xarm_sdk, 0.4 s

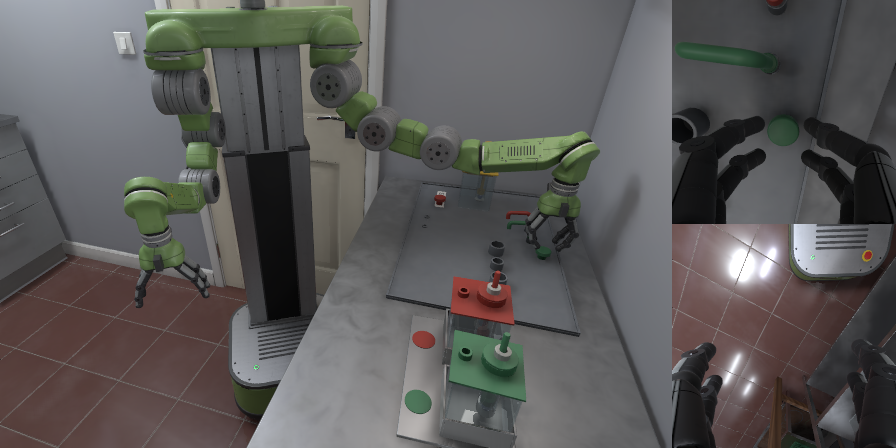R 373 -266 830, 0 0 -100, 0 100 0, 126, tips 18 -74 147, 18 74 147, -18 74 147, -18 -74 147. L 423 692 860, -1 0 -100, 41 91 0, 37, tips 19 26 147, 18 -27 146, -18 -26 147, -18 26 147. Base. Camera 1165 -37 1454, -84 18 -52, 21 98 -1
right.set_servo_cartesian([373.0, -265.7, 829.6, -180.0, -0.1, 180.0])
right.set_gripper_position(850)
right.move_thumb(18.4, -73.8, 146.7)
right.move_index(18.4, 73.7, 146.7)
right.move_middle(-18.4, 73.7, 146.7)
right.move_ring(-18.4, -73.7, 146.7)
left.set_servo_cartesian([422.9, 692.3, 860.5, -179.8, -0.2, 155.5])
left.set_gripper_position(248)
left.move_thumb(18.6, 26.2, 146.5)
left.move_index(18.4, -26.6, 146.5)
left.move_middle(-18.4, -26.3, 146.8)
left.move_ring(-18.4, 26.3, 146.7)
base.move(0.0, 0.0, 0.0)

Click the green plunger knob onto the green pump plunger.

right.set_servo_cartesian([373.1, -265.5, 829.7, -180.0, -0.1, 180.0])
left.set_servo_cartesian([424.2, 692.3, 833.6, -179.9, -0.2, 155.6])
left.set_gripper_position(247)
left.move_thumb(18.6, 26.3, 146.9)
left.move_index(18.4, -26.4, 147.0)
left.move_middle(-18.4, -26.6, 146.8)
left.move_ring(-18.4, 26.6, 146.8)
base.move(-0.1, 0.1, 0.0)
